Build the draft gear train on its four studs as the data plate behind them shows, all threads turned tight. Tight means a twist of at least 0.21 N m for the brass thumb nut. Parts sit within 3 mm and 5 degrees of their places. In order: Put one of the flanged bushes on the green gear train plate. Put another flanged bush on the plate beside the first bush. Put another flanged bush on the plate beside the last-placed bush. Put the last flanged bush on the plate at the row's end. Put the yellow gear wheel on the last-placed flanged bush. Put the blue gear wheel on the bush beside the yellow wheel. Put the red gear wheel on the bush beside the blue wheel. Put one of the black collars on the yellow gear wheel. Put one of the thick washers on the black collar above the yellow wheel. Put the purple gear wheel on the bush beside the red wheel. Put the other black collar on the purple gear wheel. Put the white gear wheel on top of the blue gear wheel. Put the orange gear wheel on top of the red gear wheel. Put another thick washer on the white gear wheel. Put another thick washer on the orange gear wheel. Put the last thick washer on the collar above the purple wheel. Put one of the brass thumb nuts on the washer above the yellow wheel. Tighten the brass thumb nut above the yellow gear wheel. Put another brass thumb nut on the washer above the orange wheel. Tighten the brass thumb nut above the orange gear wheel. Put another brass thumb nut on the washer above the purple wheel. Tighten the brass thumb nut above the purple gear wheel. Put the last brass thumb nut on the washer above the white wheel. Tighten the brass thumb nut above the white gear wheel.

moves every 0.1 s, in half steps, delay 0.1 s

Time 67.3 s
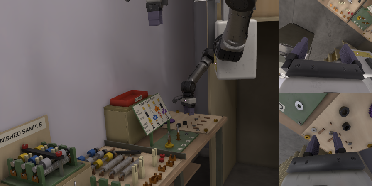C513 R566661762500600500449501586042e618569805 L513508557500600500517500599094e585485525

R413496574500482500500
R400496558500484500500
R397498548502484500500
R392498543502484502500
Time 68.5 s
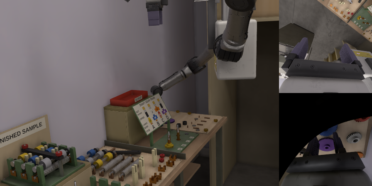C513 R518675785501600500429501571042e589588793 L513508557500600500517500599094e585485525

R500518502
R500508500
hold
hold
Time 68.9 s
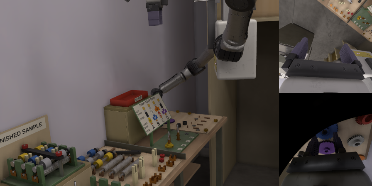C513 R518677785500600500429500571042e588590792 L513508557500600500517500599094e585485525

hold
R502518502
R502534502
R502538500
R500526500
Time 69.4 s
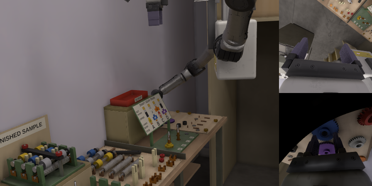C513 R519682786500600500429500571042e587593790 L513508557500600500517500599094e585485525

R500512502
hold
R500500500
R500500500500500500460
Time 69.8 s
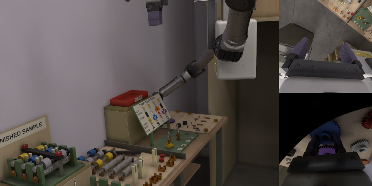C513 R519684786500600500429500571042e587593789 L513508557500600500517500599094e585485525

R500500500500500500460
R500500500500500500460
hold
R500500500500500500466
hold
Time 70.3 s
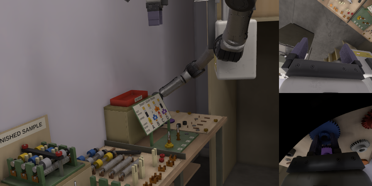C513 R519684786500600500429500571028e587593789 L513508557500600500517500599094e585485525

hold
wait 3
R500478500
R502454500
R506424501
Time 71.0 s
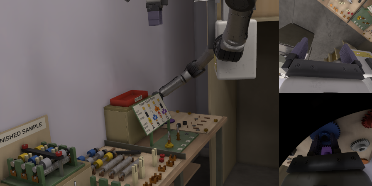C513 R519680785500600500429500571027e588591791 L513508557500600500517500599094e585485525

R518404497
R538404487498504500500
R561418479498508500500
R583442473500514500500
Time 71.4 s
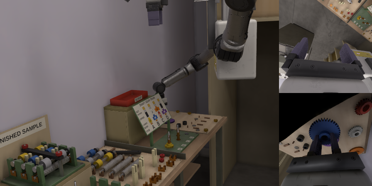C513 R526662783500600500431500572027e598580800 L513508557500600500517500599094e585485525

R594462469500516500500
R601482464498518500500
R600494458498518498500
R594500447500518498500
